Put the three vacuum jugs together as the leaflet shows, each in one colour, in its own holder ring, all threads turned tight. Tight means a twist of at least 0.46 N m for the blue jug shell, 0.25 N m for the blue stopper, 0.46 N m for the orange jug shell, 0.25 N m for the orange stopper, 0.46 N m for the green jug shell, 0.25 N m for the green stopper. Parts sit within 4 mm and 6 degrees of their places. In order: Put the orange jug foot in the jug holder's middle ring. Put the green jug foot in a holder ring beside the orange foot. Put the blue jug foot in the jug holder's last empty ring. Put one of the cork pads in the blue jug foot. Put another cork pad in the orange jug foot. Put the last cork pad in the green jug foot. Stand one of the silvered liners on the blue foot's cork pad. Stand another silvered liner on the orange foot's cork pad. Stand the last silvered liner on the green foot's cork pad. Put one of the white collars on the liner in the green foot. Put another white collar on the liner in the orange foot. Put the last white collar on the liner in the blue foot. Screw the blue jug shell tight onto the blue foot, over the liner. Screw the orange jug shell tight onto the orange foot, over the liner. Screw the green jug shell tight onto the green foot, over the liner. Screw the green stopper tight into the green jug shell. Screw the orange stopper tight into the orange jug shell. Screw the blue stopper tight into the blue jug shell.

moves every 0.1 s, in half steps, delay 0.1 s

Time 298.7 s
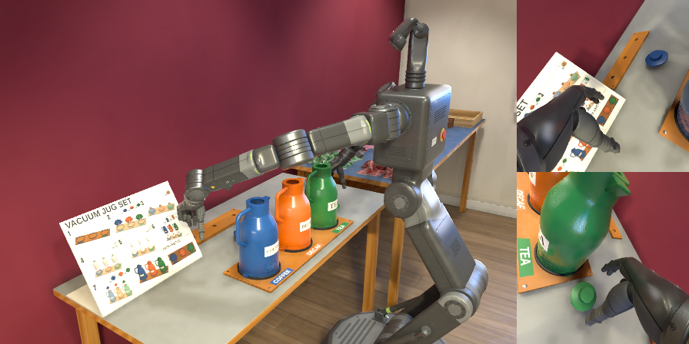C519 R576676696500600500401500485093t515493625i524600625m506601626r490540566l478539560e647586749 L446663575500600500541500409092t515506625i523399625m506400625r490459566l479461559e523585536

hold
R502498500500500500500
hold
hold
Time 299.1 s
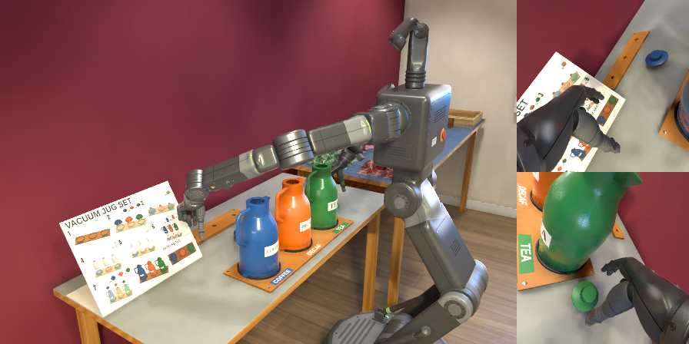C519 R576679696500600500401500484093t515493625i524600625m506601626r490540566l478539560e647588748 L446663575500600500541500409092t515506625i523399625m506400625r490459566l479461559e523585536

hold
R502510500t500504500i500495500m500495500
R502522500t500510500i500489500m500489500
R502534500498500500500t500510500i500489500m500489500
R500536502t500509500i500491500m500490500
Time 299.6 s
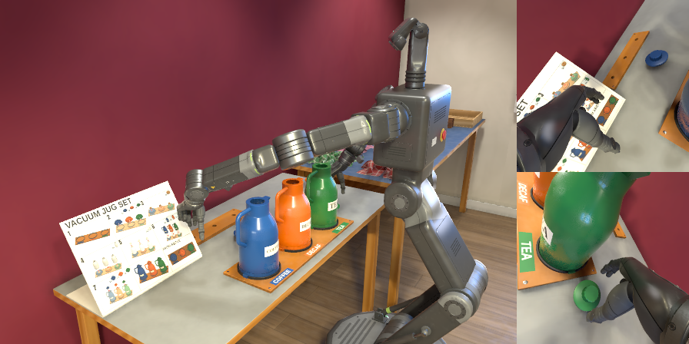C519 R576682696500600500401500484078t516500625i524592626m506593626r490540566l478539560e646590748 L446663575500600500541500409092t515506625i523399625m506400625r490459566l479461559e523585536

R502538500t499502500m500495500e494524496
R502534500t499503500m500496500e492524494
R502528500e494518496
R502520500
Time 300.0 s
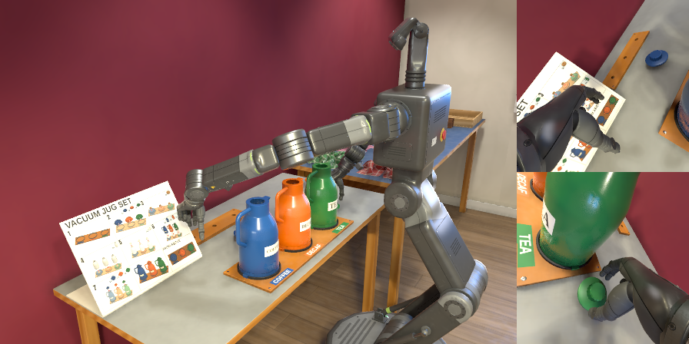C519 R576689696500600500401500484065t515505625i524586626m506586626r490540566l478539560e645595747 L446663575500600500541500409092t515506625i523399625m506400625r490459566l479461559e523585536

Rt500502500
Rt501501500m500499500
Rt501510500i500495500m500494499r500500498l501501498
Rt500501500i500499500m500501500r500500501l501500500
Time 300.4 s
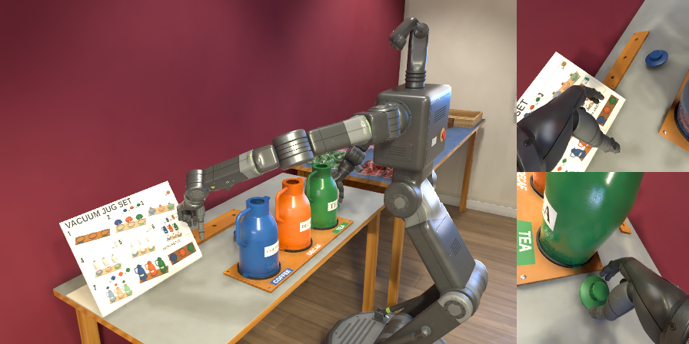C519 R576691696500600500401500484063t515507625i524586626m506585626r490540566l478539560e645597747 L446663575500600500541500409092t515506625i523399625m506400625r490459566l479461559e523585536

Rt500507499i500496499m500497499r500500499l500500499
Rt500496499i500502499m500503500r500500501l500500501
Ri500502500m500502500
R502500500t500503500i500495500m500495500
Ri500494500m500495500
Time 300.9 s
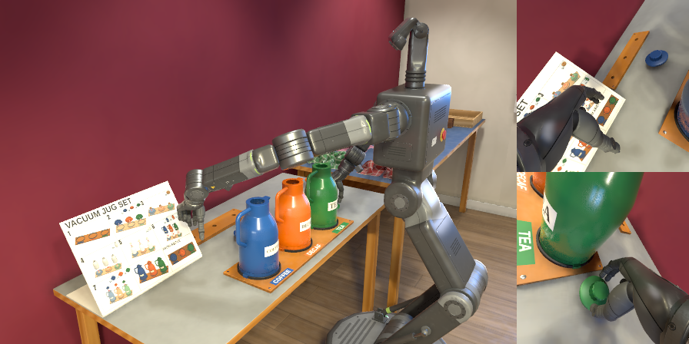C519 R576691696500600500401500484059t515510624i524584625m506584625r490540566l479539559e645597747 L446663575500600500541500409092t515506625i523399625m506400625r490459566l479461559e522585536

Ri500495500m500495500
Rt500504500i500495500m500495500
Rt500504500
Ri500496500m500495500
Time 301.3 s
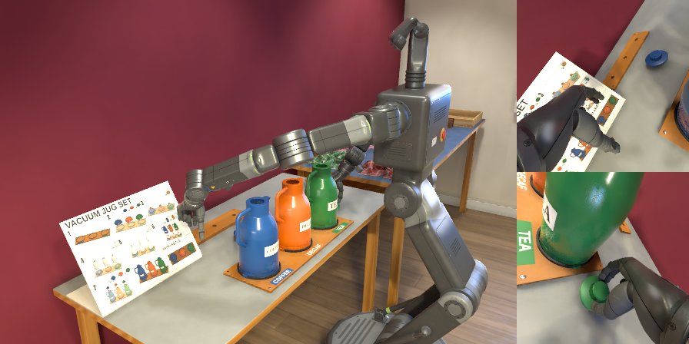C519 R576691696500600500401500484047t515516624i524577625m506578625r490540566l479539560e645597747 L446663575500600500541500409092t515506625i523399625m506400625r490459566l479461559e522585536

Rt500504500i500496500m500496500
Rt500504500i500496500m500496500
Rt500504500i500496500m500496500
Rt500504500i500496500m500496500
